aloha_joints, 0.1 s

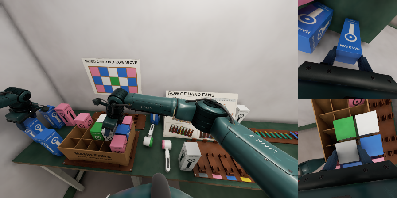R joints 80 -10 -86 74 -101 68 -7, 408 227 176, 4 40 -91, 100 0 4, 55. L joints 92 73 -110 58 75 -73 -92, 422 706 142, -5 40 -91, -99 -13 0, 55. Torso joints 421. Base. Head 5 36. Camera 117 8 578, 80 7 -59, 9 -100 0
[1.601, 1.275, -1.914, 1.011, 1.314, -1.265, -1.608, 0.50, 1.392, -0.182, -1.508, 1.288, -1.762, 1.193, -0.120, 0.50, 0.421, 0.000, 0.000, 0.000, 0.087, 0.630]

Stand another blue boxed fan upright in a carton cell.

[1.602, 1.276, -1.913, 1.014, 1.313, -1.266, -1.606, 0.48, 1.380, -0.182, -1.517, 1.283, -1.769, 1.182, -0.123, 0.47, 0.421, 0.000, 0.000, 0.000, 0.088, 0.630]
